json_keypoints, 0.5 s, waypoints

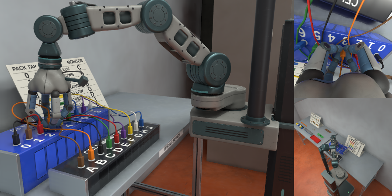R 454 535 123, 10 2 -99, 46 88 6, 12, tips 0 -15 156, 15 0 156, 0 16 156, -16 0 156. Base. Camera -119 1043 360, 45 -87 -23, -89 -46 -1
{"arm": {"points": [441.6, 533.5, 242.0, 446.6, 521.3, 121.6, 461.4, 549.6, 123.6], "thumb": [0.0, -15.0, 156.0], "index": [14.8, 0.0, 155.8], "middle": [0.0, 16.0, 156.5], "ring": [-15.8, 0.0, 156.4]}, "base": [0.0, 0.0, 0.000]}

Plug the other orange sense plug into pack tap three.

{"arm": {"points": [441.3, 534.0, 249.0, 444.2, 517.7, 128.4, 463.1, 553.8, 130.9], "thumb": [0.0, -20.3, 157.8], "index": [20.0, 0.0, 157.9], "middle": [0.0, 18.6, 157.7], "ring": [-20.0, 0.0, 157.8]}}
